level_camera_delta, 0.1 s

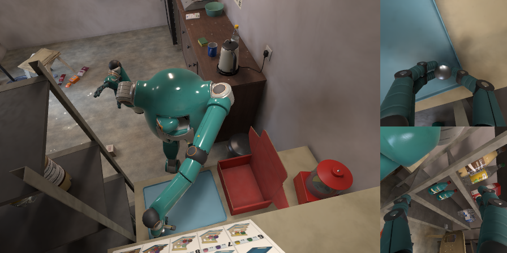R -497 831 802, -3 23 -97, -48 -86 -18, 126, tips 0 -75 146, 12 74 147, -12 74 147. L -200 1099 195, 0 100 -1, -24 -1 -97, 25, tips 0 21 144, 12 -19 146, -12 -21 146. Base. Camera 1132, -5 81 59, 100 6 0

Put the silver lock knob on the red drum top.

R500500500t500500500i500500500m500500500 L506466506500492500485t500485495i500510497m500513496
